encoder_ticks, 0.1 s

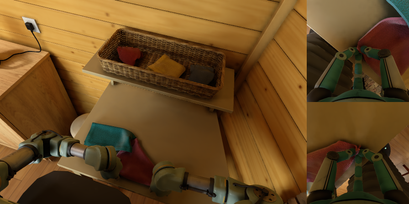R joints 70 49 -107 133 81 -91 -67, 324 -205 16, 6 0 -100, -99 -9 -6, 1, tips 0 -14 146, 5 4 146, -3 4 144. L joints 44 15 -78 122 99 -141 -40, 323 9 17, 9 -1 -100, 99 -12 9, 2, tips 0 16 146, 3 -1 147, -6 -2 148. Torso joints 348. Base. Camera 118 -174 874, 60 13 -79, 29 -95 7
2843,2602,826,3561,2967,1009,1290,1,0,-14,146,5,4,146,-3,4,144,2553,2217,1163,3433,3171,448,1594,2,0,16,146,3,-1,147,-6,-2,148,348,0,0,2048

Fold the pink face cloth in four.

2845,2602,826,3561,2970,1009,1289,44,0,19,122,-33,-19,104,29,-17,109,2552,2218,1166,3430,3173,450,1590,50,0,-17,123,-37,21,101,35,19,102,348,0,0,2048
